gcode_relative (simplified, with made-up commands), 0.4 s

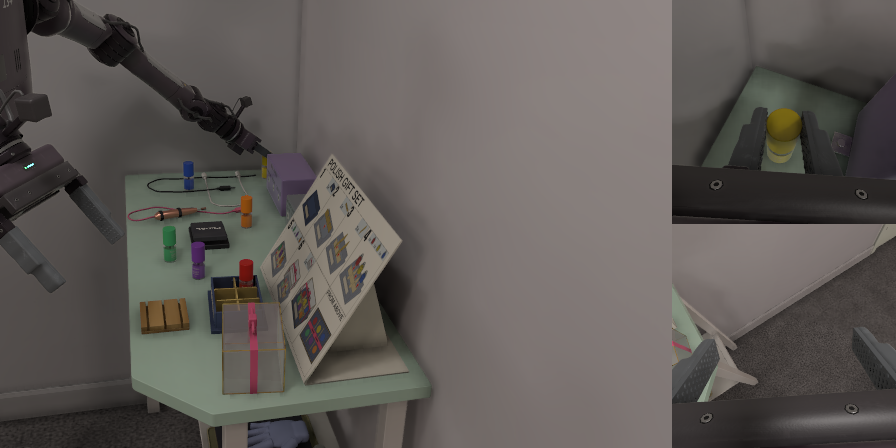R 407 -399 369, 67 -13 -73, -19 -98 0, 110. L 441 813 73, 64 46 -61, 58 -81 0, 27. Base. Camera 701 -1079 741, -2 91 -42, 100 5 6

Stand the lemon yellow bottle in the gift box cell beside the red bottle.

T1 G91 G1 X0.3 Y0.2 Z-0.1
T2 G91 G1 X1.0 Y-5.1 Z53.1 A0.0 B0.0 C0.0 S22.7
